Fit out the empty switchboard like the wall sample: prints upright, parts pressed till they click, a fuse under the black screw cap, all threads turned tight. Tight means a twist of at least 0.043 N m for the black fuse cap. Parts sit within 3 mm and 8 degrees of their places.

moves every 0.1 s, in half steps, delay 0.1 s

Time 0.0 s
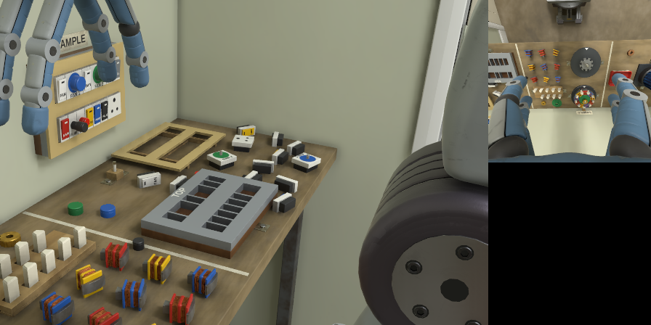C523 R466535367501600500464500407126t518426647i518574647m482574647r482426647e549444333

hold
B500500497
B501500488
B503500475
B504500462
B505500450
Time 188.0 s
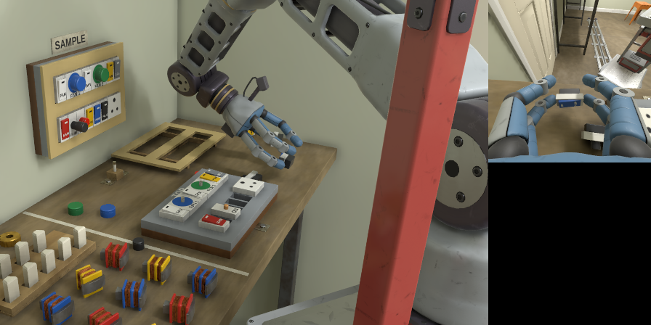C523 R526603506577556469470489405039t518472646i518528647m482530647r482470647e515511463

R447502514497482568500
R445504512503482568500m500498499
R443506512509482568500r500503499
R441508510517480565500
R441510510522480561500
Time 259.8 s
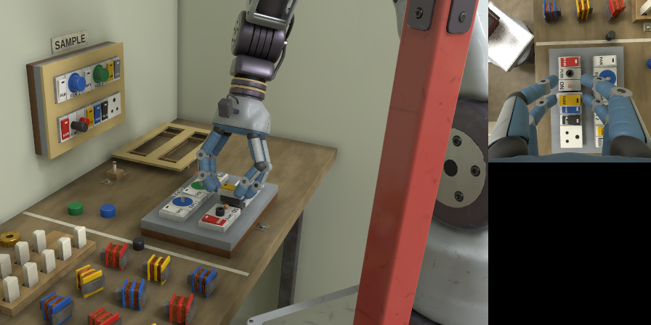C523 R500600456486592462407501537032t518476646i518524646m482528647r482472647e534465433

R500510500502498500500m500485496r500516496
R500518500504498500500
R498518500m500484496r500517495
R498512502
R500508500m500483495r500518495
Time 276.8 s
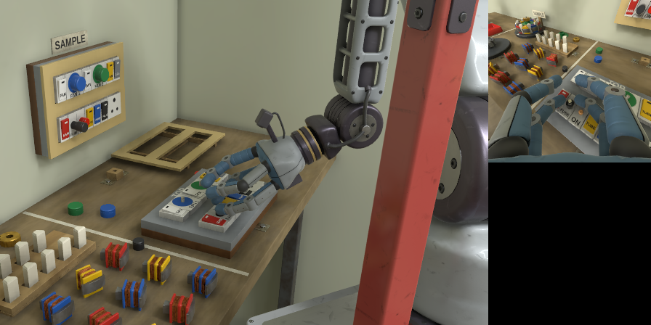C523 R495600449414547478475500597022t518480647i518518647m482517646r482484647e550477453

hold
Rt500501500i500499500
hold
hold
Rt500501500i500499500
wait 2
R500492500
R498484500500498500500
R492472497500492498500
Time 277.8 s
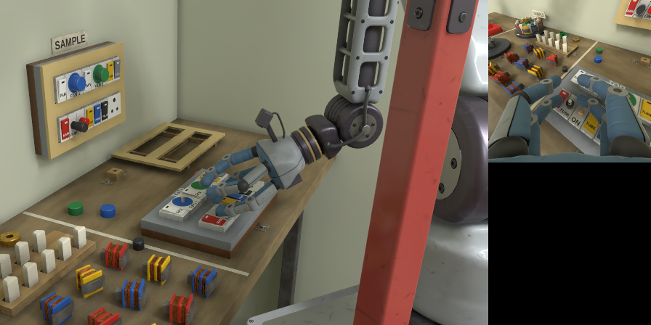C523 R495599449414547478475500597023t518480647i518520647m482519646r482480647e550476453

R480470495502484494500t500498500i500502500m500502500r500498500
R455482485503464490500t500496500i500504500m500505500r500496500
R430502479507446483500t500496500i500504500
R414516472512436477500
R408520468518434475500
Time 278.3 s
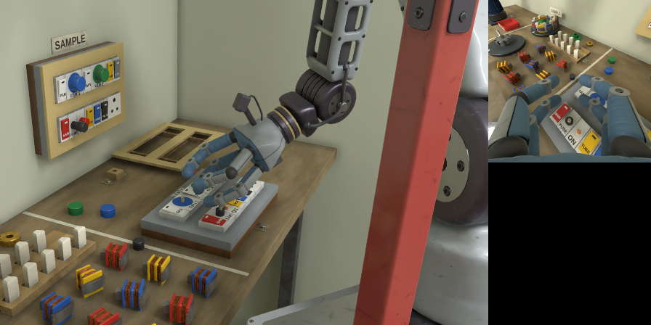C523 R486595445426554460452500588029t518477647i518523647m482523647r482477647e542471445

R405522465524434474500
R409522464528440476500
R432520471525456482500
R457516481517472489500
R481508491510488495500
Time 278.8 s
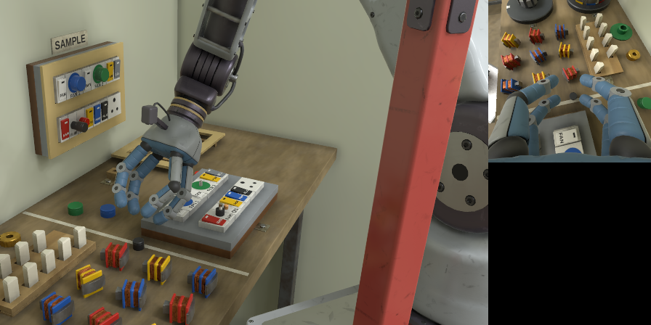C523 R466602436467576444414500551031t518476647i518524647m482524647r482476647e518473434

R494504496
hold
hold
hold
R504520504481504509500
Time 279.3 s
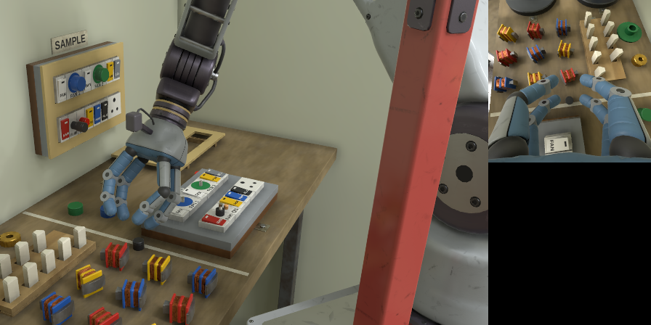C523 R463603435472579446411500546031t518476647i518524647m482524647r482476647e515473432

R506538506467508518500
R507548508471508518500
R504538502485504511500t500502500i500498500m500498500r500502500
R500530502t500505500i500495500m500495500r500506500
R500520500t500505500i500495500
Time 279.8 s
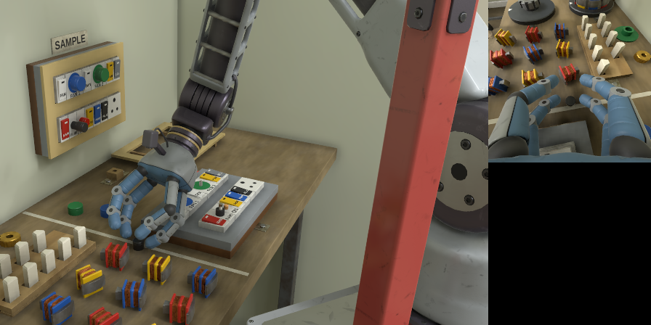C523 R464611435462564434413500550030t518477647i518523647m482523647r482477647e514485444

Rt500505500i500495500m500495500r500506500
R500504500t500505500i500495500m500495500r500506500
Rt500505500i500495500m500495500r500506500
Rt500505500i500495500m500495500r500506500
Rt500505500i500495500m500495500r500507499
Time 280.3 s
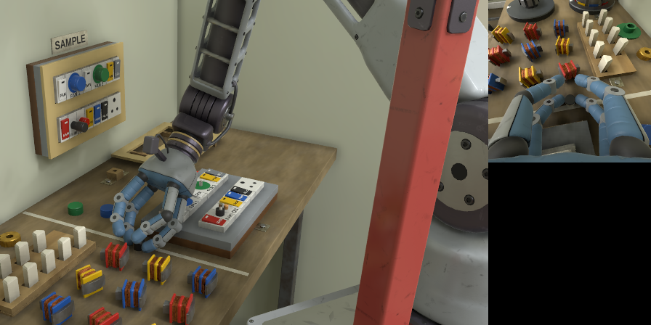C523 R464613435461564434414500550013t518486647i518515647m482516647r482484647e513487445

Rt500505500i500495500m500500499r500502499
Rt500505500i500494500m500500499
Rt500505500i500494500
Rt500505500i500494500
R500498500t500501499i500497498m500496499r500505498
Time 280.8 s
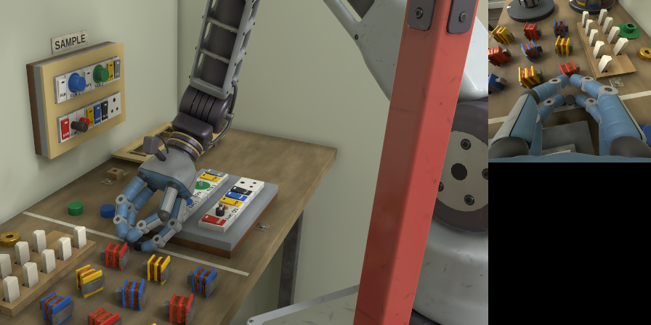C523 R464613435462564434414500550000t518493647i518508647m482517647r482484647e513487445

R500488500t500504497i500493496m500491497r500511496
R502474502500502500500t500502498i500496497m500494498r500507498
R510454505500508500500
R527440510500514500500
R560442522500530500500
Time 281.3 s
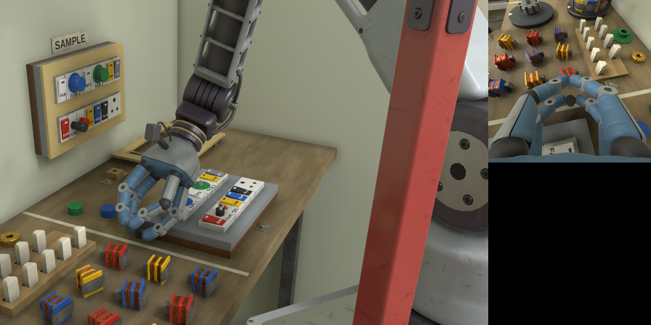C523 R465606436459564435415500553000t518494646i518507646m482516646r482486647e515483443

R588452532498546502500
R607458538498554502500
R607464536500554500500
R590476532500546498500
R568488523500536498500
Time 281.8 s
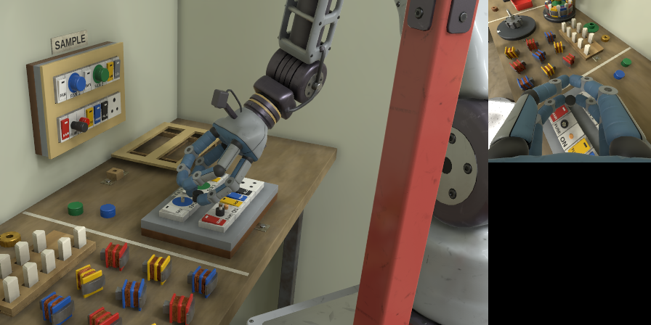C523 R488595445436564457445499583000t518494646i518507646m482516647r482486647e539468440

R537504513500520498500
R514510505
R500510502
hold
hold
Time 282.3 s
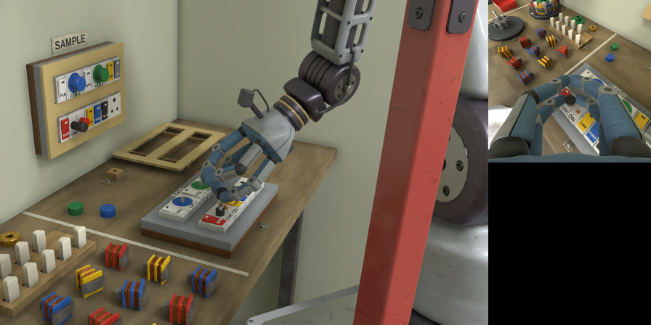C523 R495595448431564466455500589000t518494646i518507646m482516646r482486647e547466440

hold
R498506498
R498510496
R498510496
R498508496
R498510498
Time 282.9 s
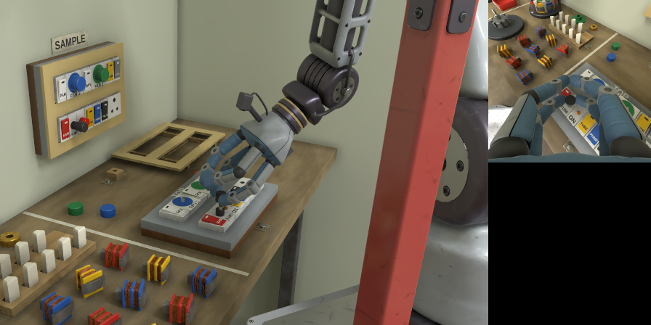C523 R494597448431564466455500589000t518494646i518507646m482516647r482486647e546467441

R500512500
R500510502
R500508502
R500506500
hold
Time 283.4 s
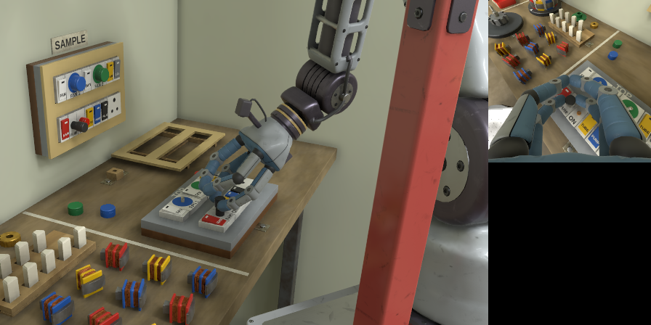C523 R494599448431564466455500589000t518494646i518507646m482516646r482486647e545469443

hold
hold
hold
R500502500
R500506500
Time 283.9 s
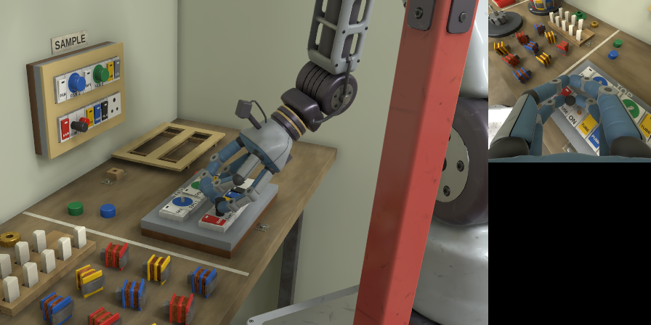C523 R494599448431564466455500589000t518494646i518507646m482516646r482486647e545469443

hold
Rr500505498
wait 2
Rt500500499i500499499m500497499r500504499
Rt500492501i500507501m500502500r500498500
Rt500485501i500515501m500507500r500491500
Rt500483501i500517501m500509500r500490500
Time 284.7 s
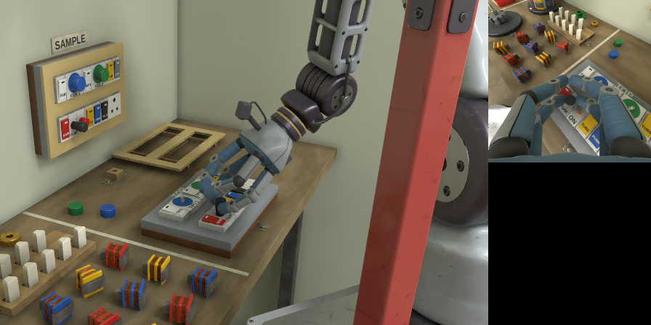C523 R494600448431564466455500589005t518489646i518510646m482517646r482485647e545469444

Rt500489500r500491500
hold
Rr500498500
hold
R500500498508488499500
R500500496520466501500
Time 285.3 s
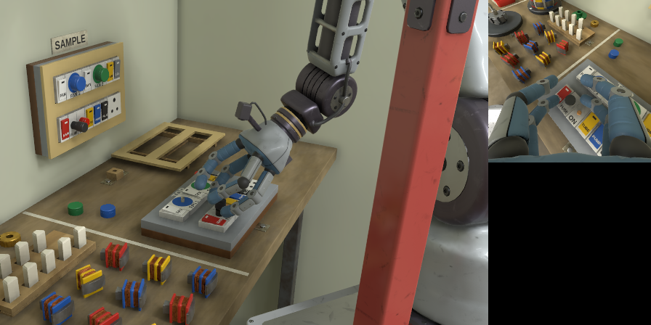C523 R494600448431564466455500589033t518475647i518525647m482525646r482475646e545469444

R500498494532444502500
R504500494542428503500
R504500494546418505500
R506500494544414505500
R506502496543412507500
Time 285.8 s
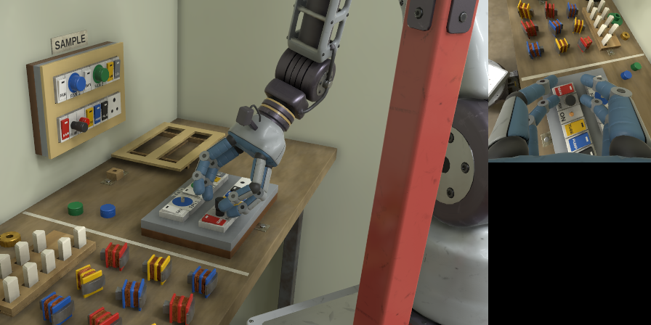C523 R495600446450574456419476553034t518475647i518525647m482525646r482475646e540467439

R508502497543412509500
R508502499541412509500
R508502501539412509500
R506504504535410510500
R506500504533408510500
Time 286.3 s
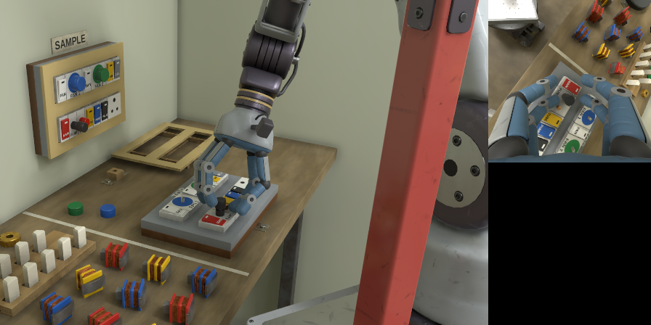C523 R498602446478588458412464469034t518475647i518525647m482525646r482475647e534464432

R506500506533406510500
R505502508531406510500
R503502510529406510500
R503500510529406508500
R501498508528406506500
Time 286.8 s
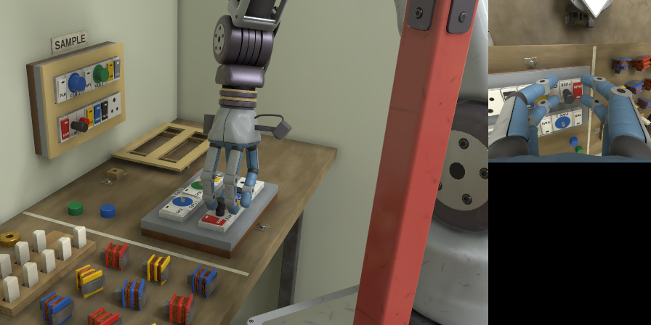C523 R500602448498597475472475407034t518475647i518525647m482525646r482475646e531461424

R497498510527404506500
R495498508524410504500
R495498508520420503500
R496498504514444503500
R498500502506474502500
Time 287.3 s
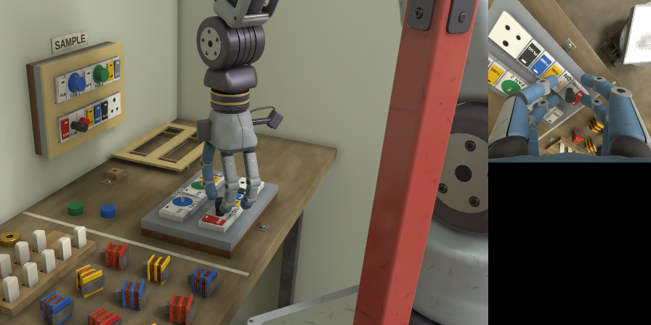C523 R500602451504600499550497414034t518475647i518525647m482525646r482475646e530458417

R502500500502494500500
hold
hold
hold
Rt500502500i500498500m500499500r500502500
R504504502t500505500i500494500m500495500r500505500
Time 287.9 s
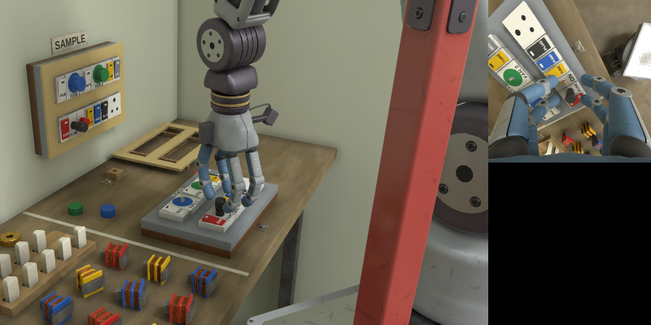C523 R500602452503600502560500420034t518475647i518525647m482525646r482475646e530457416

R506506502t500508500i500491500m500492500r500508500
Rt500505500i500494500m500490500r500510500
R502500500t500505500i500494500m500495500r500505500
Rt500504500m500495500r500504500
R500500500500506500500t500509497i500486495m500488496r500513495
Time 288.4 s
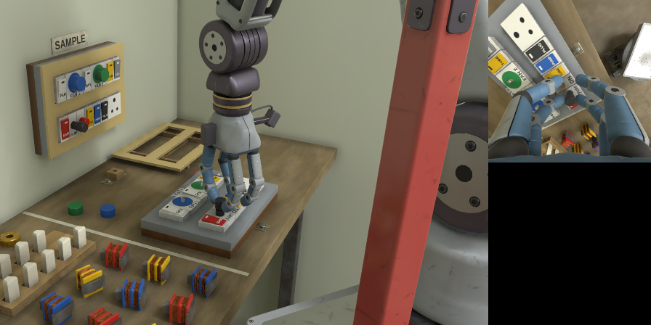C523 R501603452503600502560500420016t518484647i518516647m482516646r482484647e530457416

R502500496500532500500t500519491i500472485m500472486r500529485
R503500492500562500500t500524486i500466477m500464477r500537476
R505500486500590500500t500494503i500509504m500499500r500500501
R503498484500606500500i500511505m500500501r500500501
R499498484500612500500t500493503i500511505r500500501
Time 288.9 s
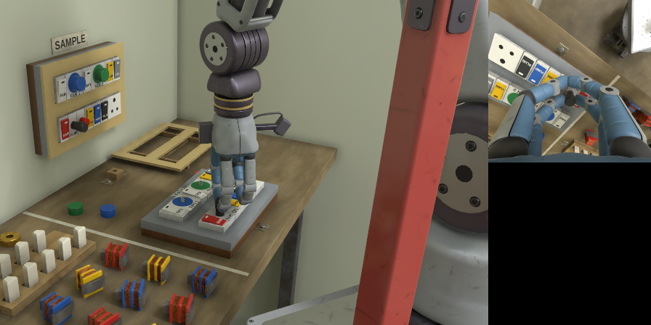C523 R501603450504600501515500401000t518491644i518505643m482515646r482485647e530457416

R497500484500614500500r500502500
R493502484500616502500m500497500
R491502487500616502500
R487500491498614500500t500501500i500499500m500496499r500503499
R485500493498614500500i500499500m500495498
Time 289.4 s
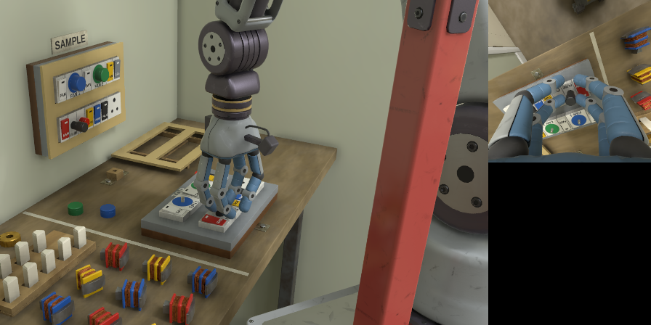C523 R500603446502600498424500436012t518485646i518514647m482517648r482485647e530457415

R484502495500614500500m500494498
R484502497500616500500m500494498
R484500503500616502500m500494498r500503499
R484500507500614502500m500493498
R487500509498614500500
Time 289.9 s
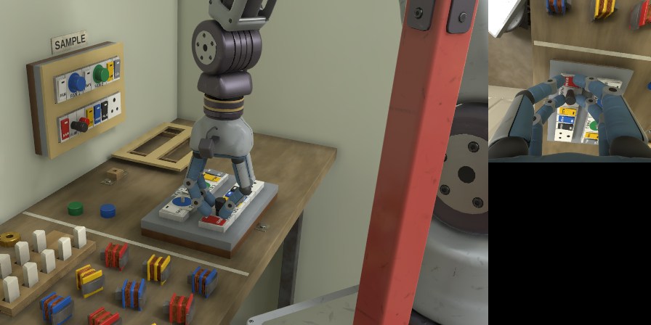C523 R496603445499600497405500532011t518486646i518513647m482516647r482486647e528457414

R487502511498616500500m500492497
R491500515500616500500
R493500517500614500500m500492497r500504499
R497500516500614500500
R501502516500616500500
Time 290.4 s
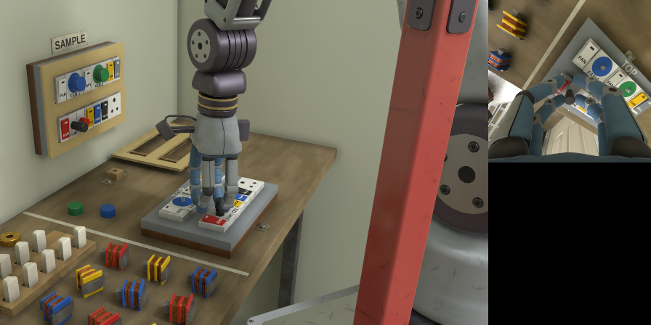C523 R492603448497600499477500597011t518486646i518513647m482515647r482485647e528458415

R505500516500616500500m500492497r500505498
R507500516500614500500
R511500515500614500500r500506498
R513500513500616500500
R515500509500616500500r500507498
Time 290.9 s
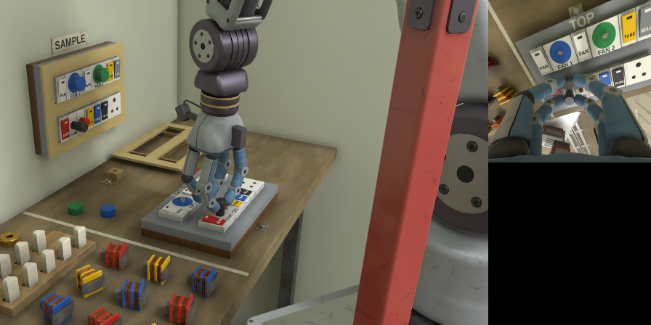C523 R494603452498600502572500570011t518486646i518513647m482514647r482484647e528458417

R515500507500612500500
R514500503500600500500r500508497
R512500501500582500500
R508500499500550500500r500509497
hold
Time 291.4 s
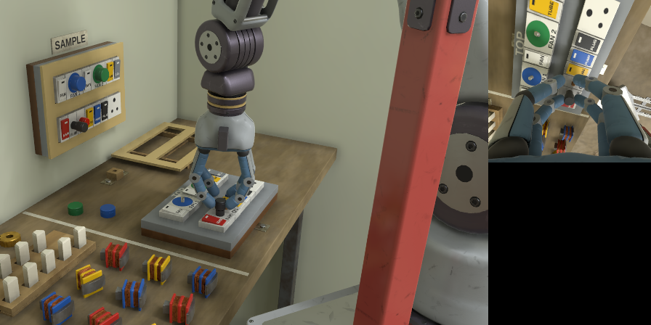C523 R497603453500600503600500491011t518486646i518513647m482514647r482484647e529458417

Rr500509497
Rr500510497
Rt500498500i500503500m500495498r500508497
Rt500494500i500506500m500499498r500504497
Rt500491500i500509500m500504498r500499497
Rt500491500i500509500m500508498r500496497
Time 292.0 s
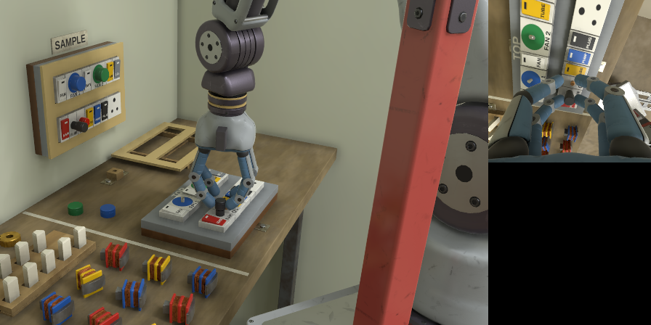C523 R497603453500600503599500487018t518482646i518517647m482515646r482484646e529458417

Ri500507500m500509499r500494498
Rm500508501r500494500
R500500500500496500500m500505502r500494502
R494500500502470500500
R490500501502440500500r500498502
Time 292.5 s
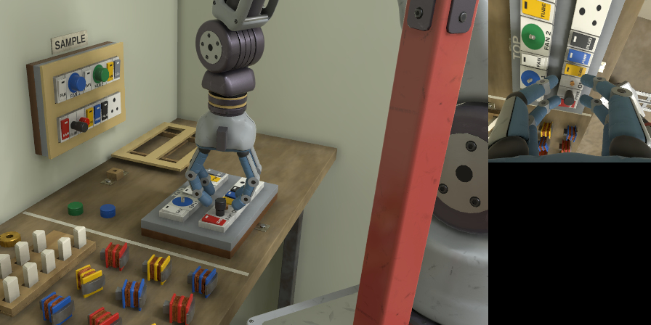C523 R498603453500600503600500490034t518475646i518525647m482525646r482476645e529458417

R486500499500414500500
R486500495500398500500
R485500491500390500500
R487500489500388500500
R489500489500388500500
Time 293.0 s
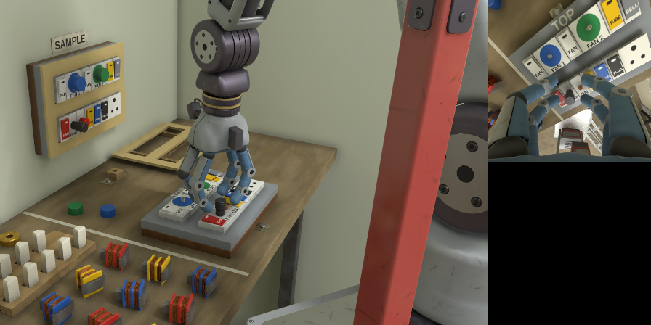C523 R494603452498600502574500567034t518475646i518525647m482525646r482475647e528458417

R491500487500388500500
R495500484500388500500
R499500484502388500500
R501500484502388500500
R505500484500388500500
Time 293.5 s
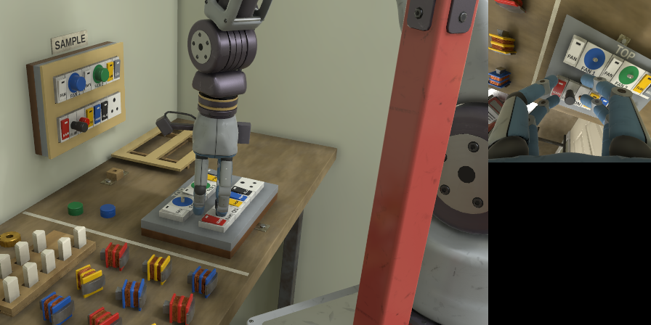C523 R492603448497600500483500599034t518475646i518525647m482525646r482475647e527458416

R509500485500388500500
R511500487500388500500
R511500491500388498500
R514500493500388498500
R516500495500390500500
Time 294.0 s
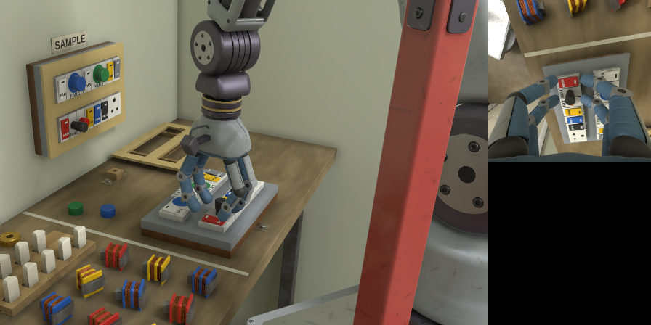C523 R495603445499600497408500539034t518475646i518525647m482525646r482475647e528457415

R516500499500390500500
R516500503500388500500
R516500505500388500500
R515500507502388500500
R513500509502390498500t500501500i500498500m500499500r500502500
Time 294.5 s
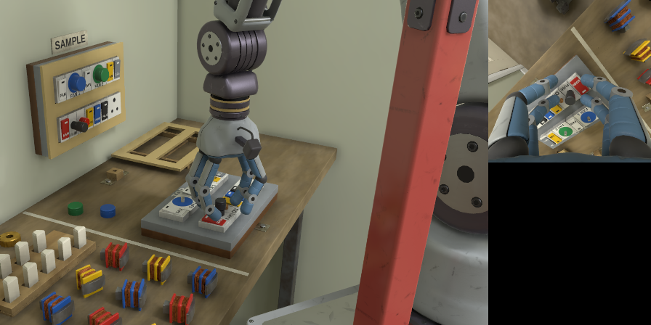C523 R499603445502600497417499445034t518475646i518525647m482525646r482475647e529457415

R509500511500402498500t500505500i500495500m500495500r500506500
R505500512500420500500t500508500i500492500m500492500r500509500
R502500506500452500500t500510500m500489500r500505500
Rt500505500i500495500m500495500r500506500
Rt500504500i500495500m500495500r500504500
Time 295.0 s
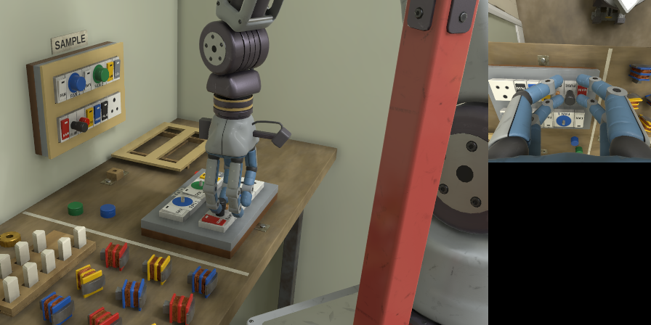C523 R501603448503600499470500405017t518484646i518518647m482517647r482482647e530457416

R500500500500506500500t500508497i500487495m500488495r500514495
R498500496500532500500t500517492i500475488m500474488r500527487
R495500492500564500500t500520489i500471483m500468482r500533481
R491500489500592500500t500493503i500508504m500499500r500501500
R489500489500608500500i500510505m500499501
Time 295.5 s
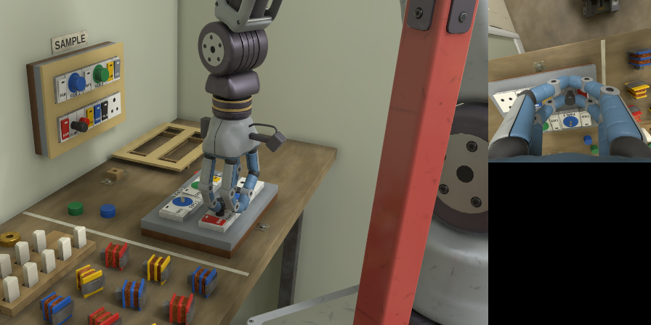C523 R500603447503600498443500418000t518494643i518504642m482514646r482487646e529457415

R485500491500614500500t500493503
R485500493500614502500
R484500497500614502500r500502500
R484500501500616500500m500496499
R484502505498616500500
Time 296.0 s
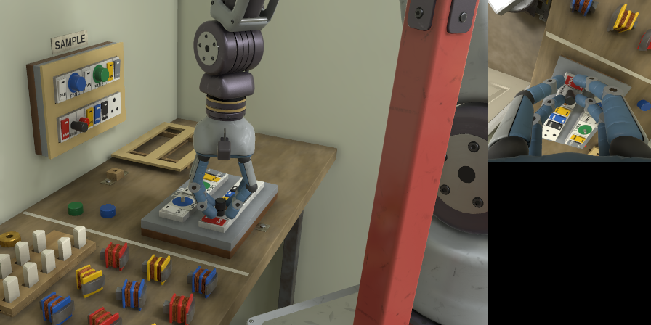C523 R496603445500600497400500505011t518486646i518514646m482516648r482485647e529457415

R484500507498616500500r500503499
R487500511500616502500m500495498
R489500513500616500500r500504499
R493500515500616500500m500495498
R495502516500616500500
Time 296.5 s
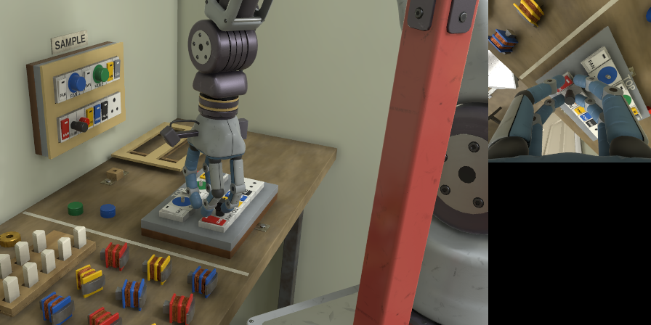C523 R493603447497600498453500589012t518486646i518514647m482515647r482485647e528458415

R499500516500616502500m500495498
R501500516500616502500m500494498r500505498
R505500516500616500500
R509500515500616500500r500506498
R511500513500616500500
